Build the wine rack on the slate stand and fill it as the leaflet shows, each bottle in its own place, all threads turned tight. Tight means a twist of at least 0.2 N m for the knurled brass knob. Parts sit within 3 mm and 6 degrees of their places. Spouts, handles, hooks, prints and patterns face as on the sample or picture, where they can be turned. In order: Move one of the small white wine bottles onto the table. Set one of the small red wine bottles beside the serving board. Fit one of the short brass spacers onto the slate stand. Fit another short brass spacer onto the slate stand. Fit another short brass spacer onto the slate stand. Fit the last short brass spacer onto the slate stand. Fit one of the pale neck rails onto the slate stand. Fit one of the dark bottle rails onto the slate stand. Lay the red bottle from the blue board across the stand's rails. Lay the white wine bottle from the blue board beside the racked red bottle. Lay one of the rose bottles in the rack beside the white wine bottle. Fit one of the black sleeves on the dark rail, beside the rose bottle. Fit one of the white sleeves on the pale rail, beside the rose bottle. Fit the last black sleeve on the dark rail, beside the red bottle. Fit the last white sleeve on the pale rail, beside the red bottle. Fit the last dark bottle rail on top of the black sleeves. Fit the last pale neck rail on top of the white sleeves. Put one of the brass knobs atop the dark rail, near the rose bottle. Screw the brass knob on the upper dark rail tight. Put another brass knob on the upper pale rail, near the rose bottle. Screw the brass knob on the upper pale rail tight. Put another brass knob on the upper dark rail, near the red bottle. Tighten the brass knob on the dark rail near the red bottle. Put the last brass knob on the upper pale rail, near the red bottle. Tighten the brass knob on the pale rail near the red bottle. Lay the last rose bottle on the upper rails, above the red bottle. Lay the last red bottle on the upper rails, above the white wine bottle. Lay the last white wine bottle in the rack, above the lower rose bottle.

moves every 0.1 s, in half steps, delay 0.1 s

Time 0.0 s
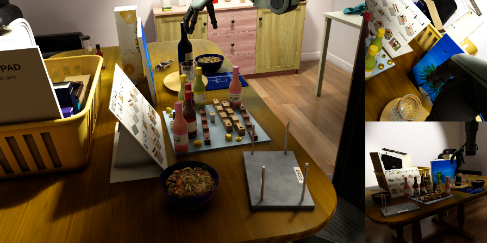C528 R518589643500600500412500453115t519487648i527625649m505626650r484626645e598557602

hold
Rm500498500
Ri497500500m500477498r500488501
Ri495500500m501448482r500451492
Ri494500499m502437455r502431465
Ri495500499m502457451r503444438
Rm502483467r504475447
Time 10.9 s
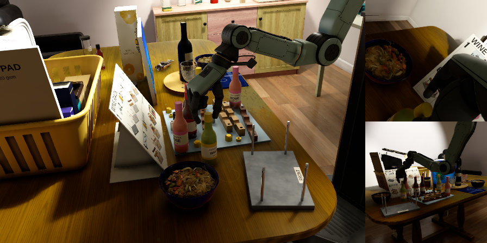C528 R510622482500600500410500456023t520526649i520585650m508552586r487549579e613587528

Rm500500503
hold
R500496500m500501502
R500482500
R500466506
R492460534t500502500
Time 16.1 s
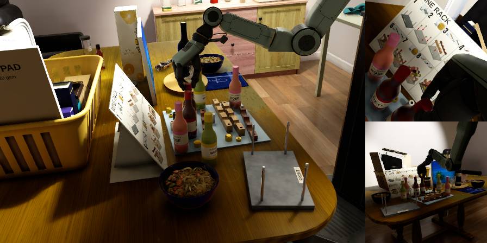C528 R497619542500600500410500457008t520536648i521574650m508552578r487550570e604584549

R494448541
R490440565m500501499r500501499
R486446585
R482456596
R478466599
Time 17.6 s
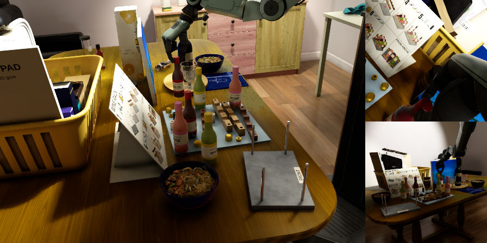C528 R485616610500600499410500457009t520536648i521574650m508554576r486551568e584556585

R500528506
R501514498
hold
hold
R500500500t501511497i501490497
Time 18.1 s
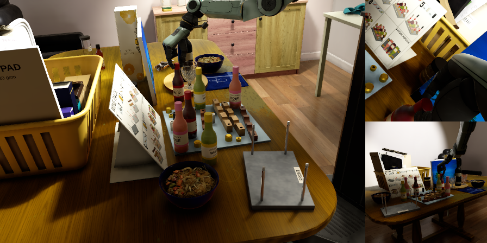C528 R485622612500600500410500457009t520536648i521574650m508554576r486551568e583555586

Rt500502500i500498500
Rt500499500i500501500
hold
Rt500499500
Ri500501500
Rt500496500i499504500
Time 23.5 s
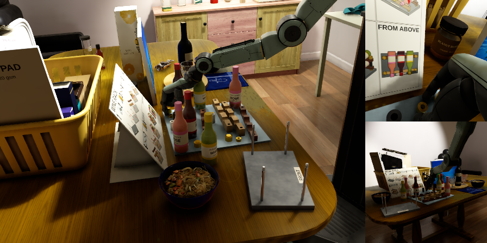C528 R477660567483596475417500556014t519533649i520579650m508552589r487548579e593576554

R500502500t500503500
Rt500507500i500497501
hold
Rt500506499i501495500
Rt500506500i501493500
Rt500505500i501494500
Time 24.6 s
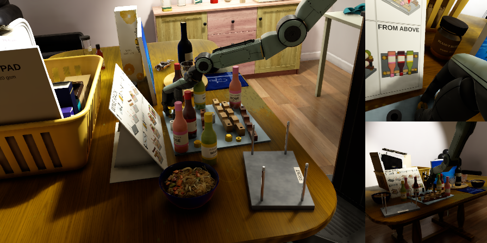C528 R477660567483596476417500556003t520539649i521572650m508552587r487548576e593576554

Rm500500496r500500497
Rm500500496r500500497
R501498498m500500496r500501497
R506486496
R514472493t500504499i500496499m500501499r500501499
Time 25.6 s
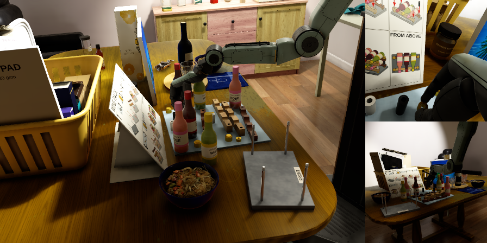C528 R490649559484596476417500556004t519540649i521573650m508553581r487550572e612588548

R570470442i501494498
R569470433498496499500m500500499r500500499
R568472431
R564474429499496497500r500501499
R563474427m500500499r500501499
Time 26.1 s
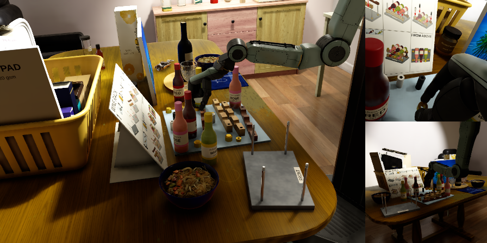C528 R509641541484596476416500554004t519540649i521572650m508553580r487550571e632594543

R564474425
R564474425500496500500
R562474424
R562474424498496499500
R560476423
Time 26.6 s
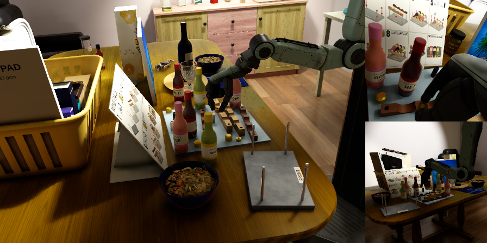C528 R527633521484596476415499552004t519540649i521572650m508553579r487551570e646597541

R560476423
R563476422499496497500
R563476422
R559478425498496499500
R553482431498496499500
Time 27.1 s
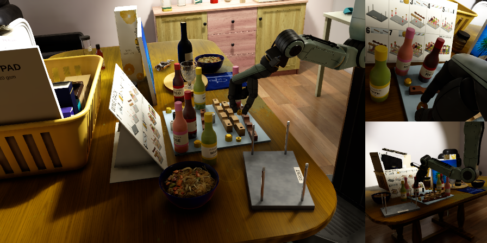C528 R544627500484596475414499551004t519540649i521572650m508553579r487551570e653597542

R546492441
R533504457499498497500
R517510475
R506508490t502506498i500496499
Rt502505499
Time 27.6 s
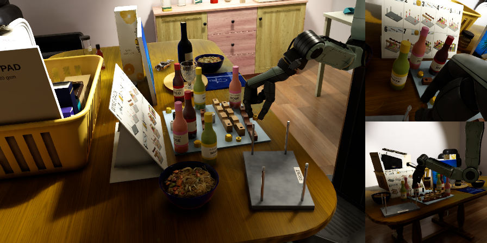C528 R551627490485596475413500550004t520540649i521573650m508553579r487551570e654597543

Rm500500501r500499501
Rm500500502r500499502
R497500497
R492500484
R488502476499500502500
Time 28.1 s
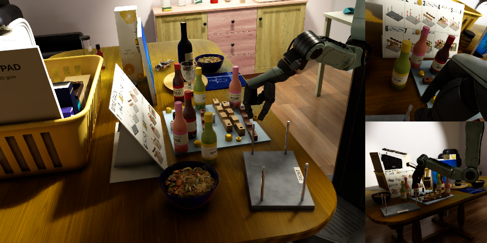C528 R551627489486596475413500550004t520540649i521573650m508553581r487550572e654597543

R489506480
R493510486
R498514495
R500518500
R502530501
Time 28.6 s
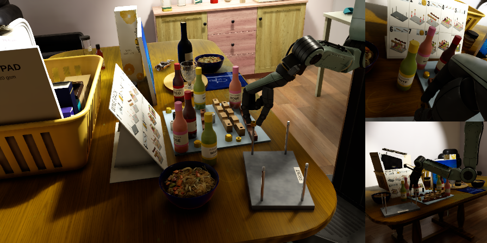C528 R549630486485596475413500550004t521540649i521573650m508553581r487550572e651597541

R500542500
R500556500
R500564500
R500568500
R500564500
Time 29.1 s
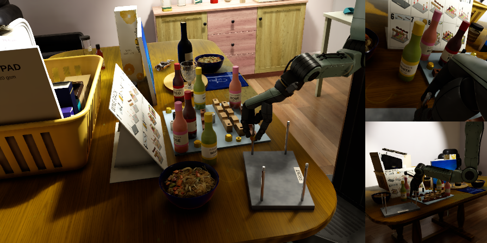C528 R549646485485596475413500549004t521540649i521573650m508553581r487550572e653597542

R502554501t500506498
R502544501i501495499
R500532500m500500499r500500499
R500520500t500504499i501495499
R500508500m500500501r500500501
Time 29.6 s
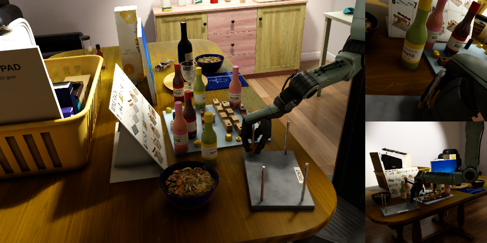C528 R549657485485595474413500550003t520541649i521573651m508553581r487550572e653597542

Rr500500501
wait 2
Rt500503499i500497499
Rt500501500i500499500
Rt500499500i500501500
hold
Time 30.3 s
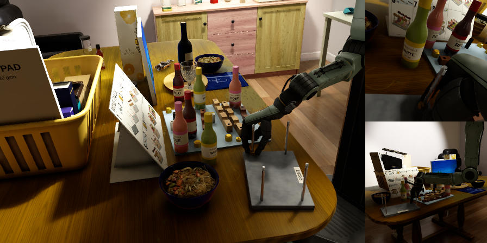C528 R549657485485595474413500550005t519539649i521574651m508553582r487550573e653597542

Rt500499500i500501500
Rt500499500i500501500
Rt500496500i499504500
Rt500495500m500500502r500499503
Rt500497500m500499504r500499505
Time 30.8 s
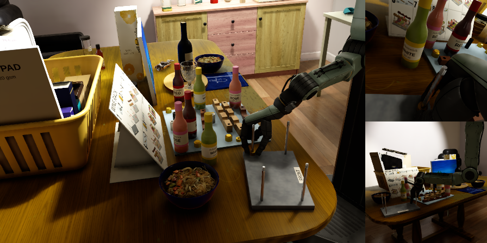C528 R549657485485595474413500550011t519535649i521578651m508553583r487549573e653597542

Rm500498505r500499505
Ri500500499m499499504
Rr500500502
Rm500501502
Rr500500501
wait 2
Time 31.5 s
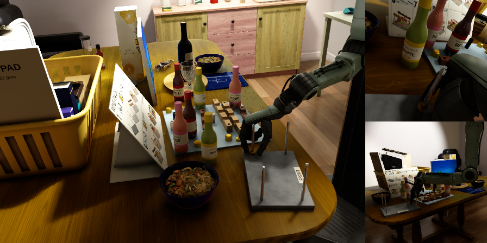C528 R549657485485595474413500550012t519534649i521578650m508552589r487549579e653597542

R500482500
R500460500
R500442500
R500430500
R500424500
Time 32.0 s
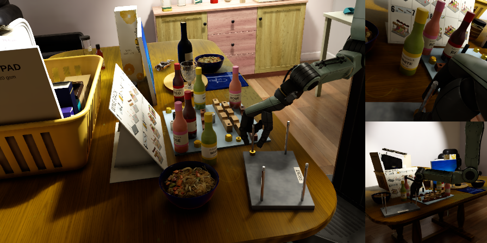C528 R549645485485595474413499550012t519534649i521578650m508552589r487549579e653597542

R499426502
R496432516500506500500
R491442533500514500500t500499500
R484468558500522500500
R478492580501530498500
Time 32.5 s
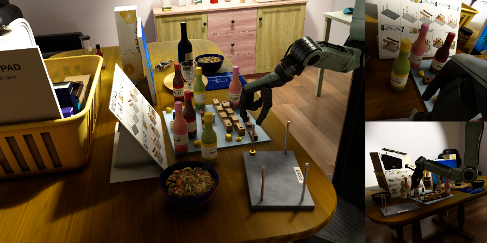C528 R547629493482595476419499558013t519534649i521578650m508552589r487549579e652597542

R475508591501534498500
R473516595500536500500
R472522599500538500500
R472524599502540501500
R472526599502538501500
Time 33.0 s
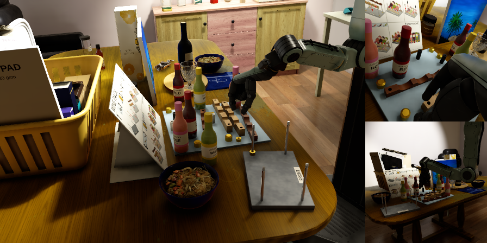C528 R539633520476595482443501582013t519533649i521578650m508552589r487549579e651597542

R470528598503538499500
R470528598503538499500
R470528598502538501500
R472530599502538501500
R471532596502538501500
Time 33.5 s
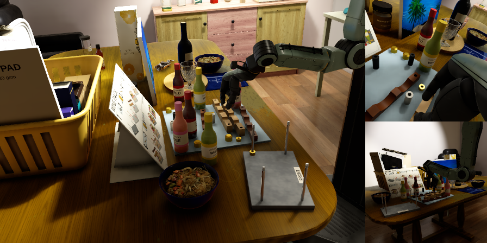C528 R531641548472596492476501597013t519533649i521578650m508552589r487549579e643596541

R473536586503536499500
R476536572503530499500
R484536548502518501500
R493532523502510501500
R499520508
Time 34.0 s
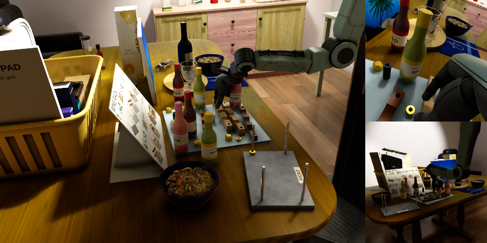C528 R526651565471596499498501600013t519533649i521578650m508552589r487549579e633595541

hold
R500500500
hold
R500502500
R492510499
R483518499
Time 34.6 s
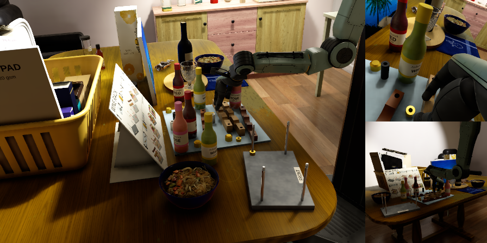C528 R526651565471596499499500600013t519533649i521578650m508552589r487549579e633595541

R480526500
R482532501
R489528500
R496522498
R500512500
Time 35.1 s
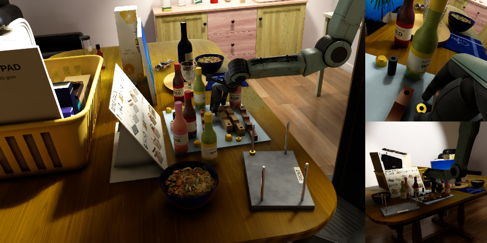C528 R522659565471596499499500600013t519533649i521578650m508552589r487549579e628593541

hold
Rt500504500i500498500
Rt500505500i500496500
Rt500506500
Rt500506499i500496500
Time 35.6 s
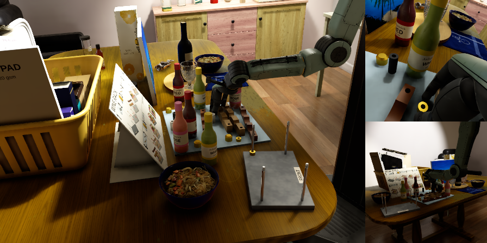C528 R521660565471596499499500600009t519536649i521576650m508552589r487549579e628593541

Rt500506499i501496500
Rt500505500i501496500
Rt500502499i500498499
Rt500505498i500496498m500500497r500500497
Rm500500496r500500496
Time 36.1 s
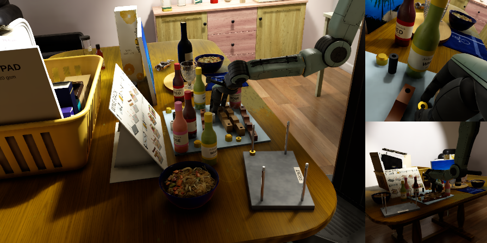C528 R522660565471596499499500600005t520539649i521573650m508552589r487549579e628593541

Rt501507499i501495499m500500496
Rm500500496r500500497
Rt500506499m500500496r500500497
Rm500500496r500500497
R502494496m500500497r500501497
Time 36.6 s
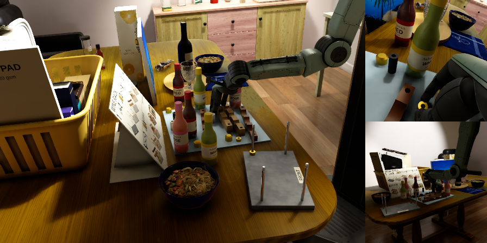C528 R522660565471596499499500600004t520540649i521573650m508553582r487549573e628593541

R504478491500496500500
R509460478500492500500t501504499i500496499r500501499
R519450460500488500500i500497499m500500501
R524448443500484500500r500500501
R525452428500480500500
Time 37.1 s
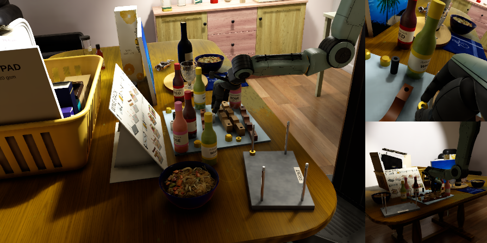C528 R525651558471596497492500600004t519540649i521573650m508553580r487550571e634595540

R525458415500478500500
R521466407498476499500i500495499
R517470403498476499500t502505499i501495499
R514474400498476499500i501494499m500500499r500500499
R513476397498476499500t501506499r500501499
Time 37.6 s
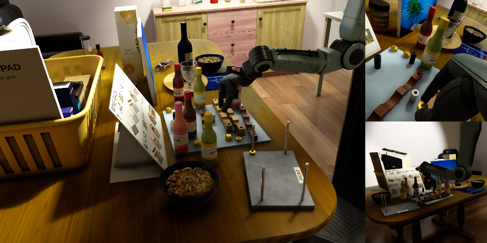C528 R531640533472596492471500596004t520540649i521573650m509553581r487550572e641596538

R513478397498476499500m500500499
R513478397498478499500r500500499
R513480397498478499500
R511482396498476499500
R513484395498476499500
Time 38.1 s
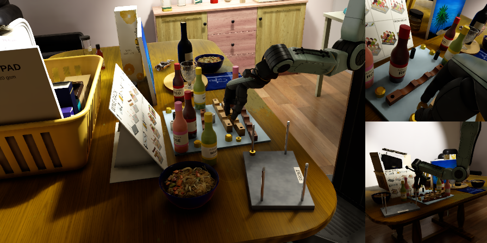C528 R535634505475596486451500587004t520540649i521573650m509553580r487550570e639595533

R513482395498476499500
R514482398500478500500
R515484396498478499500
R517484397498476499500t501505498
R516484398498476499500t501506498
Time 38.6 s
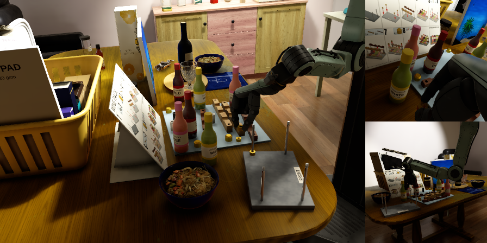C528 R539630476478596481433500574004t520540649i521573650m509553580r487550570e635593524

R518486399498478499500
R518486399498478499500m500500499
R518484399497476501500
R518488404499478502500
R517494412500480500500
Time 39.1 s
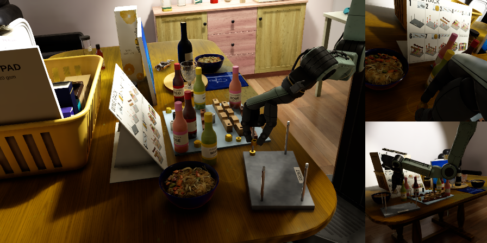C528 R544626447483596476419500558003t520540649i521573650m509553579r487550570e632590512

R512500429498484499500
R508508456498490499500
R505512478498494499500
Rt501504499
Rt501503499i500496499m500500501r500500501
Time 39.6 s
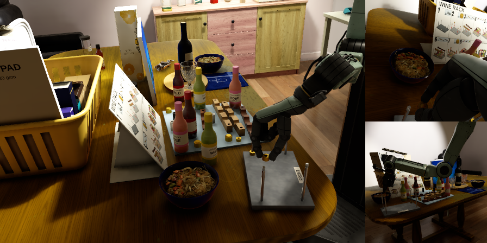C528 R547627433486596475413500549003t520540649i521573650m509553579r487550570e630588507

Rm500500502r500500502
R500500500
R497500492t501504499m499500502
R491500481501500503500
R488502476
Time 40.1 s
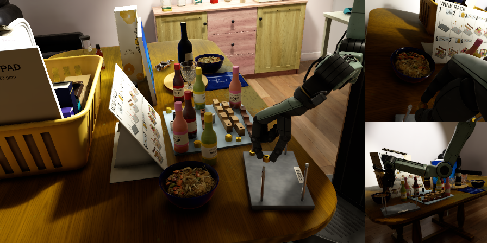C528 R547627432486596474413500549004t520540649i521573650m508553581r487550572e630587507

R491508479499500502500
R494510489
R497514497
R500522500
R499532502
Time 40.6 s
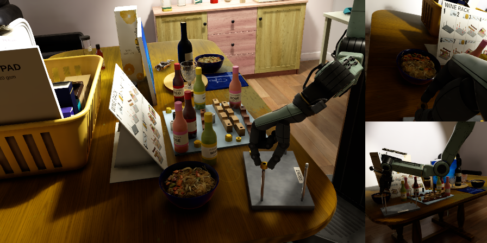C528 R545630428484595474413499549004t520540649i521573650m508553582r487550572e629586503

R500546500
R500560500
R502566501
R502568501
R500562500
